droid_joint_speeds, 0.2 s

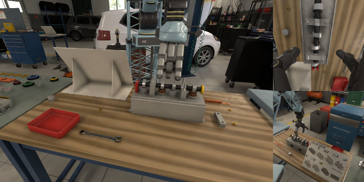R joints 8 33 2 102 -2 45 18, 718 -81 218, 0 0 -100, 92 -40 0, 98, tips 0 -62 176, 30 122 160, 0 59 178, -30 124 157. Torso joints 578. Base. Camera 1221 -312 394, -87 16 -47, 18 98 0

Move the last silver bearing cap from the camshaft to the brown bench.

[0.19, -0.08, -0.02, 0.16, 0.01, -0.08, -0.22, 0.36, 0.000, 0.000, 0.000, 0.000, 0.000, 0.000, 0.000, 0.000, 0.000, 0.000, 0.000, 0.000, 0.000, 0.000, 0.000, 0.00]
